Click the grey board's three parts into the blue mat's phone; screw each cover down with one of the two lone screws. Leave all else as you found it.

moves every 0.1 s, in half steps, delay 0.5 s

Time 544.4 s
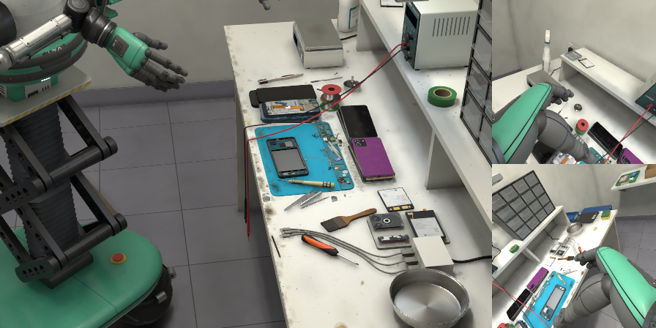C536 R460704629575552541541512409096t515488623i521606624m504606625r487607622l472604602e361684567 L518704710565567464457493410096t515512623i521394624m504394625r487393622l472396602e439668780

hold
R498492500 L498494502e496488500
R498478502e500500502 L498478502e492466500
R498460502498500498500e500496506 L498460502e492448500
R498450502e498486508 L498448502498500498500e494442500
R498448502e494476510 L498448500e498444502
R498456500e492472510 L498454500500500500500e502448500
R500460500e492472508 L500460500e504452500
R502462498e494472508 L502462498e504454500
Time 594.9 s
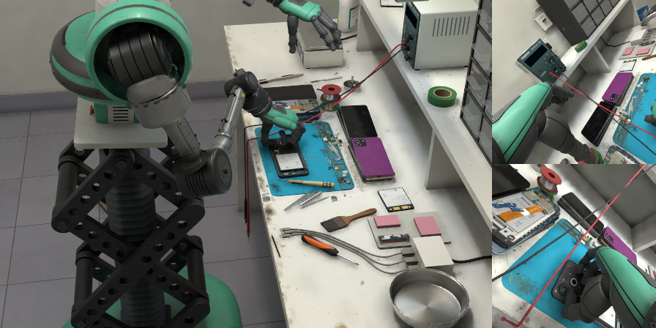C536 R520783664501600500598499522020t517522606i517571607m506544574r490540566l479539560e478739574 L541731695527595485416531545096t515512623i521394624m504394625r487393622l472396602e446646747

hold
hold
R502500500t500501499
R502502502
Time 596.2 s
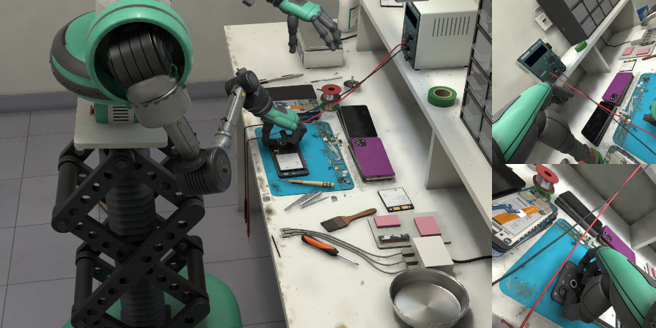C536 R521783665501600500598499518021t516522606i517572607m506544574r490540566l479539560e477739576 L541731695527595485416531545096t515512623i521394624m504394625r487393622l472396602e446646747

hold
R498506498t501499502
R498492498i500500503
R500470500t501499502
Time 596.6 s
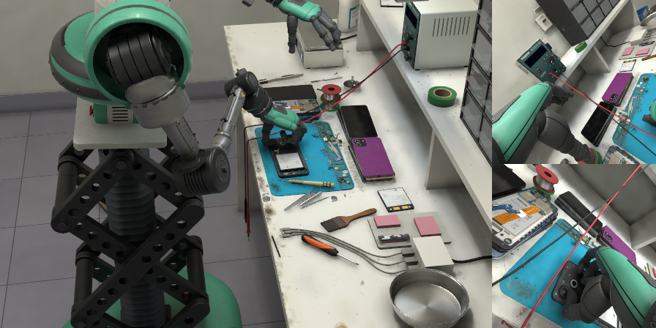C536 R521783665501600501598499518020t516522605i517572606m506544574r490540566l479539560e477739576 L540731695527595485416531545096t515512623i521394624m504394625r487393622l472396602e446646747

R500450500
R498446500t500501499i500500499
R498456500
R500474500
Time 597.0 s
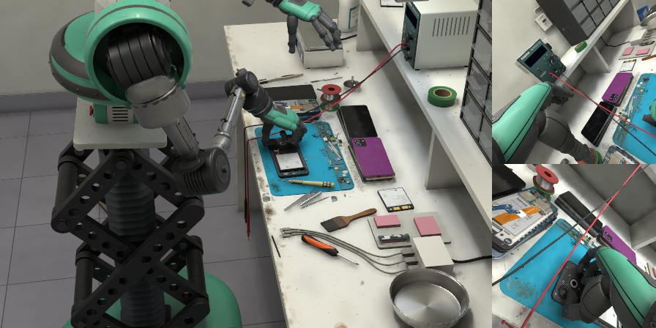C536 R521783665501600501598499518021t517522606i517572608m506544574r490540566l479539560e477739576 L541731695527595485416531545096t515512623i521394624m504394625r487393622l472396602e446646747

Ri500500499e508496500
hold
hold
R500480498t500502500i500497500
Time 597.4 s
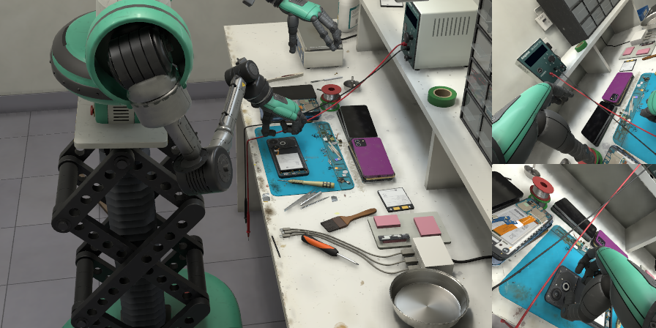C536 R521774665500600500598500518021t517522607i517572609m506544574r490540566l479539560e478738577 L541731695527595485416531545096t515512623i521394624m504394625r487393622l472396602e446646747

R502456494t500505500i500495500
R513446477500492496500
R526448455498482492500t500502499i500499499m500500499r500500499l500500499
R541460430499468486500t500499500i500499500m500500501r499500500l501500500
